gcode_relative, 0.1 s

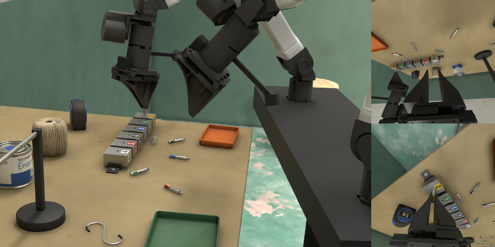R 471 -199 61, 14 11 -98, -64 77 0, 7. L 359 98 142, 59 -22 -77, 36 93 0, 23. Camera 419 1121 461, -4 -95 -32, -100 2 4

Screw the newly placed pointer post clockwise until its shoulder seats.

T1 G91 G1 X-0.2 Y0.5 Z0.0 A-0.2 B-0.1 C-12.2 S0.0
